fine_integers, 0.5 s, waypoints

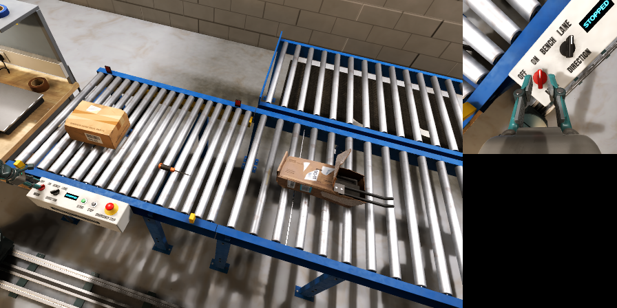R 610 371 842, 27 26 -93, 70 -71 0, 28. Base. Camera 1712 -63 2176, -10 59 -81, 96 27 8
60951,37068,84190,-27361,-11169,-5303,2809,0,0,0

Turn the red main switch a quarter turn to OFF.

60945,36954,81691,-27323,-11283,-5270,2810,0,0,0
